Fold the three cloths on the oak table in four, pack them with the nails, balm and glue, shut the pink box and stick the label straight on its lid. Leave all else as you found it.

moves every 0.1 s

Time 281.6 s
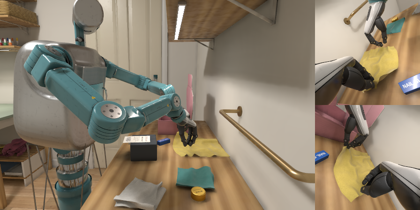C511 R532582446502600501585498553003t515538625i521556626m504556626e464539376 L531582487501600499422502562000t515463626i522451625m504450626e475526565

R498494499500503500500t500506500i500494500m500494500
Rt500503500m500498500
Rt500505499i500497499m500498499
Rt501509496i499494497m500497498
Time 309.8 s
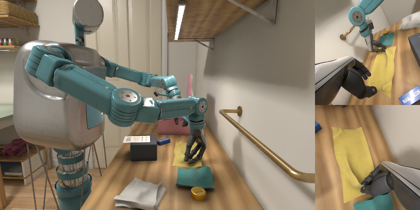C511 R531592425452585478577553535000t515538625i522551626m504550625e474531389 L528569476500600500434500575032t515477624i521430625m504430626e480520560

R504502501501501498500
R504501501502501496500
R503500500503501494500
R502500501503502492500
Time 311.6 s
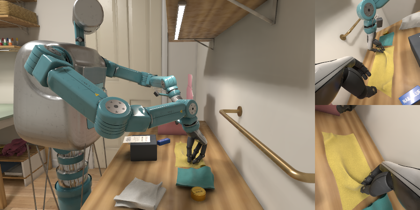C511 R534593426474596490590528534000t515538625i522551626m504550625e467537378 L528569476500600500434500575032t515477624i521430625m504430626e480520560

R499501499503502491500
R499501499503502490500
R498501500504502490500
R498501500504502490500
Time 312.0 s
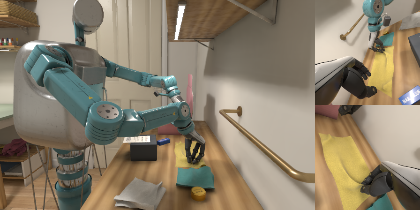C511 R534593426488599495593513533000t515538625i522551626m504550625e462539372 L528569476500600500434500575032t515477624i521430625m504430626e480520560

R498501499504502490500
R499501499503502491500
R499501499503502492500
R499501499502501494500
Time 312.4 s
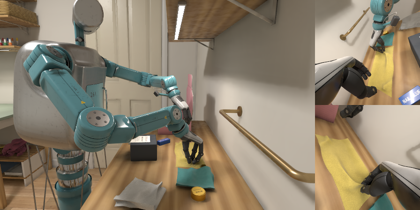C511 R534593426501600500595499531000t515538625i522551626m504550625e457542368 L528569476500600500434500575032t515477624i521430625m504430626e480520560

R499502500502501496500
R500501500501500498500
R500501500500500499500
hold
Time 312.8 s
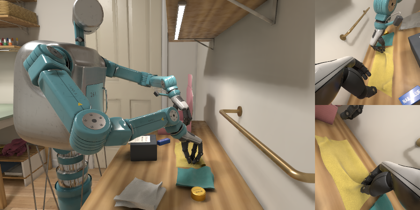C511 R534593426505600502595495530000t515538625i522551626m504550625e455543367 L528569476500600500434500575032t515477624i521430625m504430626e480520560

hold
hold
R499502499t501511496i499494498m501499499
R497502499t500500499i500506501m500509501
R497501499t500487499i500518500m500518500
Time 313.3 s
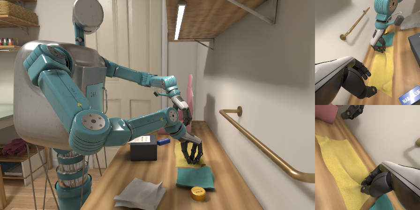C511 R533593425505600502595495530001t515538625i522553626m504555625e455544367 L528569476500600500434500575032t515477624i521430625m504430626e480520560

R497501499t500482500i499521500m500520500
R497500499t500481500i499518499m500515500
R497500499t500486499i500509499m500507500
R497501499t501490499
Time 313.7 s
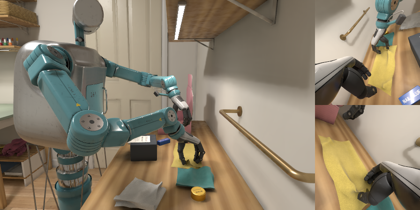C511 R532593425505600501595495530040t515518624i521573626m504573625e454544366 L528569476500600500434500575032t515477624i521430625m504430626e480520560

R497501499
R497500499
R497500499t500499500i500498500
R497500499t500508500i500495499m500498499
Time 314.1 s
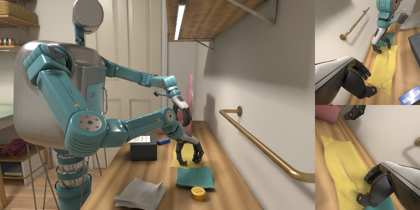C511 R531593425505600502595495530043t516515623i521572625m504573625e453544365 L528569476500600500434500575032t515477624i521430625m504430626e480520560

R497500499t500517499i499490498m500495499
R498500499t501523496i499488497m500493498
R498500499t501515497
Rt499490502i501510502m500505501
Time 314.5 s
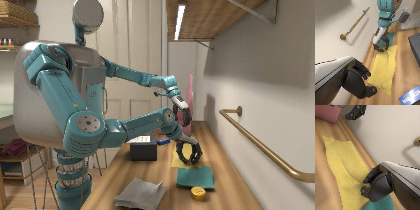C511 R530593424505600501595495530013t516536621i520560623m504567623e452544365 L528569476500600500434500575032t515477624i521430625m504430626e480520560

R499500500
hold
hold
Rt500497500
Rt500497500
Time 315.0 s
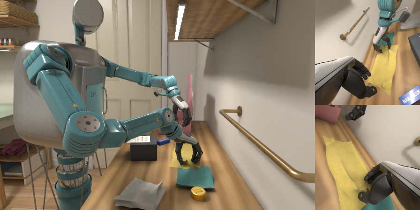C511 R529593424505600502595495530037t515521624i521573626m504573625e452544364 L528569476500600500434500575032t515477624i521430625m504430626e480520560

R500498500
R500492500500499501500t501498501
R501485500500498501500
R502479501499495501500t500501500
